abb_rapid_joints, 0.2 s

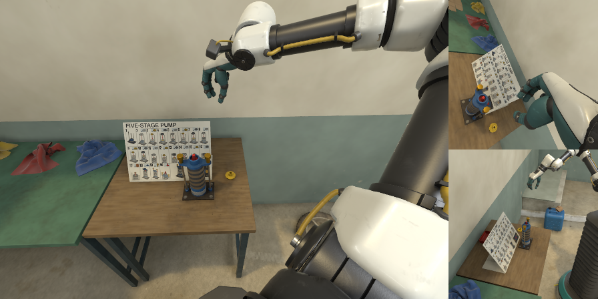R joints 0 126 117 98 -37 34, 472 -400 507, 9 -3 -100, 100 4 9, 26, tips 15 26 125, 23 67 125, 6 67 125, -10 40 66, -22 39 60. Torso joints 444. Base. Head -42 41. Camera 54 -62 756, 57 -50 -65, -67 -75 0
MoveAbsJ [0.3,126.4,117.0,98.3,-37.4,34.4], vmax, fine, tool0;
g_MoveTo 26.1;
Set_thumb [15.1,26.2,124.7];
Set_index [23.5,67.5,125.3];
Set_middle [6.0,67.3,125.2];
Set_ring [-10.1,40.5,66.1];
Set_little [-21.6,38.8,59.8];
Set_torso [444.1];
Set_base [0.0,0.0,0.0];
Set_head [-41.7,40.6];

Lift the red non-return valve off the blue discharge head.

MoveAbsJ [2.9,119.1,115.7,93.1,-42.1,31.6], vmax, fine, tool0;
g_MoveTo 25.7;
Set_thumb [15.2,26.6,125.0];
Set_middle [5.9,67.5,125.3];
Set_ring [-10.1,40.5,66.6];
Set_little [-21.0,38.6,59.2];
Set_base [0.0,-0.2,0.0];
